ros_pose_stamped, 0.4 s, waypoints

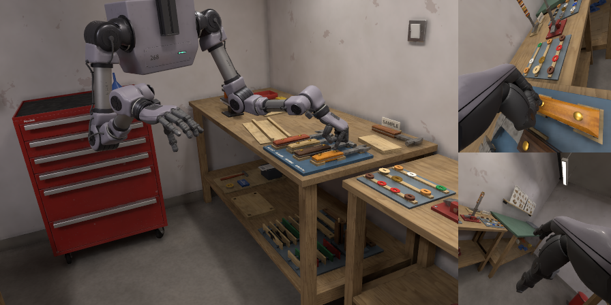R 495 -249 276, 53 18 -83, 82 13 56, 96, tips 15 -12 123, 26 105 124, 5 106 125, -16 106 122, -40 102 103. L 550 400 60, 2 0 -100, -90 -43 -1, 0, tips 21 -42 81, 20 -41 122, 5 -44 75, -11 -40 67, -27 -38 59. Base. Camera 1311 -785 606, -71 60 -36, 67 74 -8
right_pose: {position: {x: 0.4948, y: -0.2490, z: 0.2761}, orientation: {x: 0.610, y: 0.735, z: 0.251, w: 0.155}}
right_gripper: {position: 0.0960}
right_thumb: {thumb_x: 0.0150, thumb_y: -0.0121, thumb_z: 0.1231}
right_index: {index_x: 0.0259, index_y: 0.1054, index_z: 0.1244}
right_middle: {middle_x: 0.0050, middle_y: 0.1063, middle_z: 0.1253}
right_ring: {ring_x: -0.0161, ring_y: 0.1062, ring_z: 0.1217}
right_little: {little_x: -0.0397, little_y: 0.1020, little_z: 0.1032}
left_pose: {position: {x: 0.5500, y: 0.4005, z: 0.0603}, orientation: {x: -0.846, y: 0.533, z: -0.006, w: 0.004}}
left_gripper: {position: 0.0000}
left_thumb: {thumb_x: 0.0207, thumb_y: -0.0423, thumb_z: 0.0808}
left_index: {index_x: 0.0199, index_y: -0.0409, index_z: 0.1220}
left_middle: {middle_x: 0.0050, middle_y: -0.0440, middle_z: 0.0748}
left_ring: {ring_x: -0.0113, ring_y: -0.0398, ring_z: 0.0665}
left_little: {little_x: -0.0270, little_y: -0.0376, little_z: 0.0593}
base: {forward: 0.0000, left: 0.0000, turn_left: 0.000}

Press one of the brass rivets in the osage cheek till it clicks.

right_pose: {position: {x: 0.4936, y: -0.2502, z: 0.2761}, orientation: {x: 0.610, y: 0.736, z: 0.250, w: 0.155}}
left_pose: {position: {x: 0.5394, y: 0.3836, z: 0.0754}, orientation: {x: -0.846, y: 0.533, z: -0.001, w: 0.000}}
left_thumb: {thumb_x: 0.0212, thumb_y: -0.0441, thumb_z: 0.0803}
left_index: {index_x: 0.0210, index_y: -0.0513, index_z: 0.1259}
left_middle: {middle_x: 0.0050, middle_y: -0.0436, middle_z: 0.0751}
left_ring: {ring_x: -0.0117, ring_y: -0.0395, ring_z: 0.0668}
left_little: {little_x: -0.0270, little_y: -0.0375, little_z: 0.0600}
